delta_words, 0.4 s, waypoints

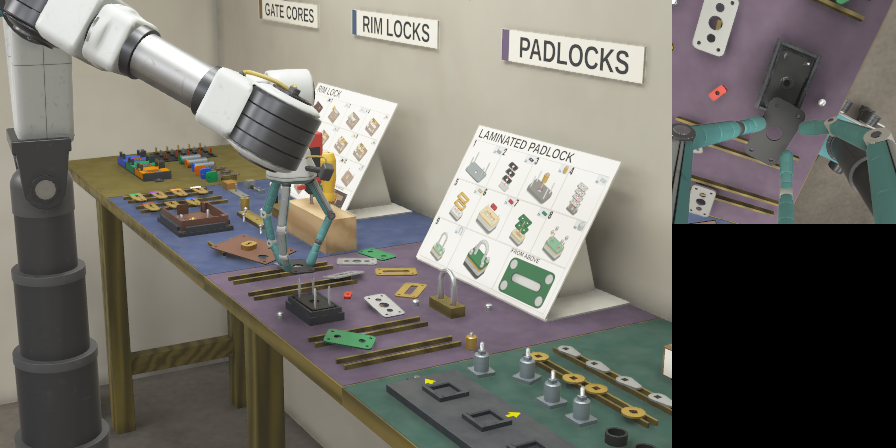R -79 547 1755, 0 100 0, -95 0 -30, 38, tips 0 -29 199, 19 14 198, -19 14 198. Base. Camera 628, 0 26 96, 100 1 0

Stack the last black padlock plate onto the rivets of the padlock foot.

R right 25 down 3 near 37 ccw 9 close 15t500507499i498495499m502495499 B500500500
